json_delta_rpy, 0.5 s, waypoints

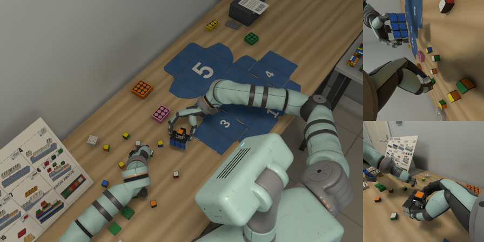R 506 -52 111, -45 54 -71, 76 65 1, 50, tips 14 8 105, 20 71 105, 5 70 106. L 545 108 63, 66 27 -70, -39 92 -1, 7, tips 13 -25 105, 14 -51 106, 6 -38 53. Base. Camera -49 247 1185, 47 -26 -84, -49 -87 -1

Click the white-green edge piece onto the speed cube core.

{"right": {"position": {"x": -34.2, "y": 15.7, "z": -75.3}, "rotation": {"roll": -1.2, "pitch": -1.4, "yaw": 11.3}, "grip": 0.64, "thumb": {"thumb_x": 0.0, "thumb_y": -1.3, "thumb_z": 0.0}, "index": {"index_x": 0.2, "index_y": 1.6, "index_z": 0.0}, "middle": {"middle_x": 0.2, "middle_y": 1.5, "middle_z": 0.1}}, "left": {"position": {"x": 0.1, "y": 0.1, "z": -0.2}, "grip": 0.00, "thumb": {"thumb_x": 1.4, "thumb_y": -11.8, "thumb_z": -3.1}, "index": {"index_x": 1.3, "index_y": 11.7, "index_z": -3.8}, "middle": {"middle_x": 0.0, "middle_y": 0.0, "middle_z": -0.1}}, "base": {"forward": 0.0, "left": -0.1, "turn_left": 0.0}}
